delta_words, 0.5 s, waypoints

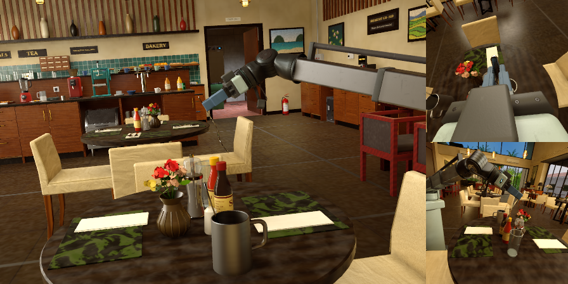R -23 99 1150, -86 50 -8, -9 0 100, 13. Camera 415, -1 18 98, 100 7 0

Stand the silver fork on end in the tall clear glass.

R left 37 down 5 away 25 tipnear 1 cw 1 tipleft 11 close 13
